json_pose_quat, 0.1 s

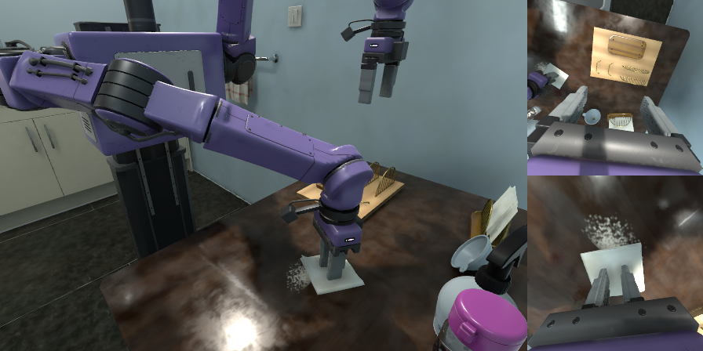R 556 84 14, 0 -1 -100, -87 50 -1, 24. L 457 367 299, 0 0 -100, 0 100 0, 94. Base. Camera 757 -278 419, -66 60 -45, 68 73 -1
{"right": {"position": [0.556, 0.084, 0.014], "rotation": [0.000, -0.501, 0.866, -0.004], "gripper": 0.024}, "left": {"position": [0.457, 0.367, 0.299], "rotation": [0.000, 0.000, 1.000, 0.000], "gripper": 0.094}, "base": [0.000, 0.000, 0.000]}

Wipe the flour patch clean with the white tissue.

{"right": {"position": [0.538, 0.071, 0.010], "rotation": [0.001, -0.504, 0.864, -0.001]}, "left": {"position": [0.458, 0.367, 0.299]}}
